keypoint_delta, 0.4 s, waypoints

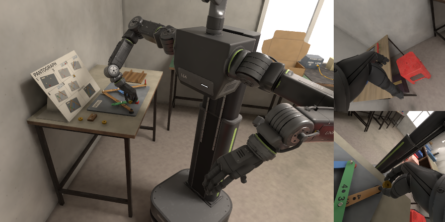R -173 618 1098, -1 100 -1, 100 1 -10, 18, tips 13 23 105, 21 52 105, 6 54 105, -8 36 48, -18 35 44. L 169 421 366, 0 100 0, 98 0 19, 81, tips 13 10 103, 18 -89 104, 3 -90 105, -11 -90 102, -24 -88 86. Base. Camera 699, 3 52 85, 100 -6 0

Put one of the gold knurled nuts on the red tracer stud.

R519500595522501484483500521t501508498i499496499m500496499r500500500l500500500 L500500500 B500500500
